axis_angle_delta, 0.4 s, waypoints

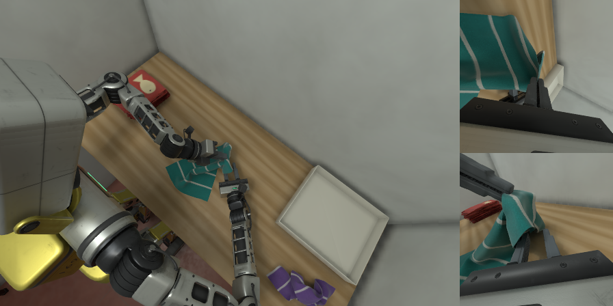R 439 -191 840, 64 74 -21, 76 -65 -1, 28. L 430 -160 926, 54 -54 -64, 46 -45 77, 2. Base. Camera 216 -298 1653, 31 17 -94, 64 -77 8

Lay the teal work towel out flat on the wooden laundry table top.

right position: 0.9 1.2 1.6; rotation: 0.97 -0.20 -0.16 0.1
left gripper: 0.3
base: 0.0 0.0 0.0
